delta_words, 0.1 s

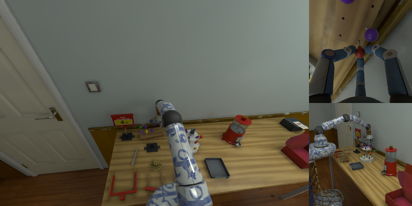R 53 751 695, 4 99 14, -5 -14 99, 23, tips 0 -20 146, 17 10 146, -17 10 146. Base. Camera 845, 0 59 80, 100 0 0

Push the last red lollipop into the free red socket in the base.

R up 2 close 21t500520490i476486485m524486484
